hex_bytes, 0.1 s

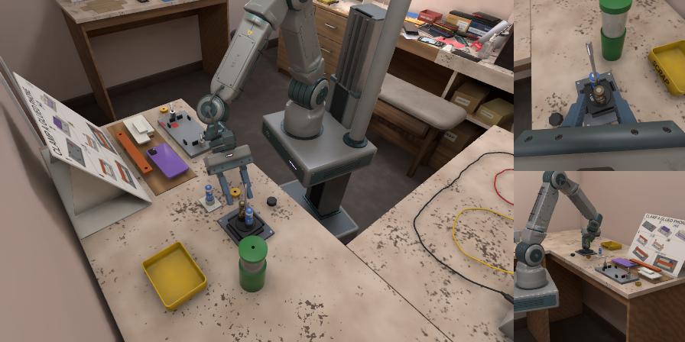R -26 591 500, 31 71 -64, -90 0 -43, 42. Camera 1532, 2 70 71, 100 -3 0

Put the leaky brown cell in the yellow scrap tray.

8008048398008008009E2
